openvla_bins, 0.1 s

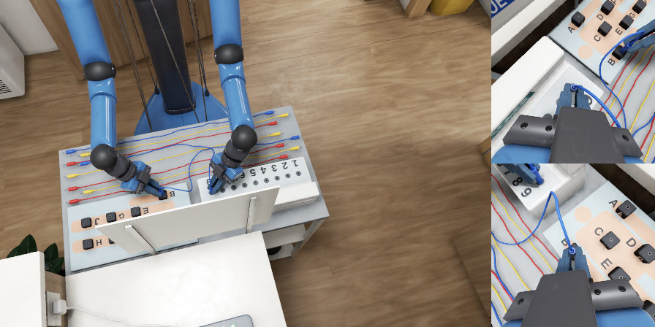R -292 91 1255, 54 49 68, -28 87 -41, 12. L -104 80 1244, -45 70 55, -69 -66 28, 12. Base. Camera 1248, 3 -41 -91

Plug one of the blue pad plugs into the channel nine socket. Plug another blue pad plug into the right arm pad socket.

128 128 128 128 128 128 58 128 128 127 128 128 128 72 128 128 128
